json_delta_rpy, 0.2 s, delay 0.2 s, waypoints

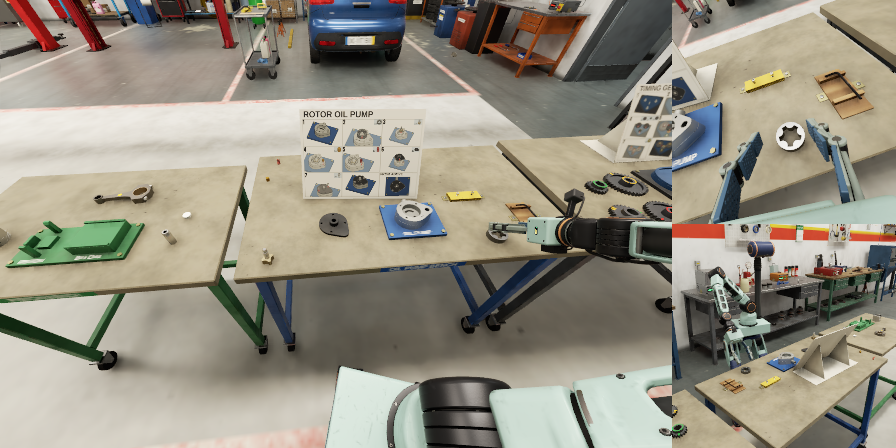R 556 -248 75, 70 14 -70, 20 -98 0, 76. Base. Head 12 48. Camera -3 152 600, 66 14 -74, 21 -98 0

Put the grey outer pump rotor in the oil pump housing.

{"arm": {"position": {"x": 6.3, "y": -2.5, "z": -14.3}, "rotation": {"roll": 0.3, "pitch": 0.5, "yaw": 0.3}}, "head": {"pan": -0.2, "tilt": -0.1}}
